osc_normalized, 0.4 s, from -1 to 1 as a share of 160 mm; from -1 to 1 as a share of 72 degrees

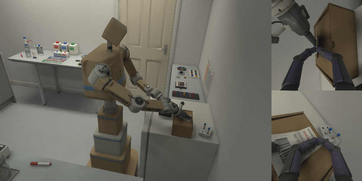R 651 -62 120, 67 44 -60, 71 -62 34, 0, tips 0 -6 144, 0 6 146. L 562 -29 138, 83 -45 -33, -35 3 -93, 0, tips 0 7 145, 0 -5 146. Base. Camera 444 -1260 991, -15 86 -49, 98 20 4

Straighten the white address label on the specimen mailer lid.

[-0.002, 0.002, -0.017, 0.000, 0.000, 0.000, 0.99, 0.000, 0.029, -0.014, 0.000, -0.045, -0.027, 0.000, 0.002, 0.000, 0.000, 0.000, 0.000, 1.00, 0.000, 0.000, 0.000, 0.000, 0.000, 0.000, 0.000, 0.000, 0.000]
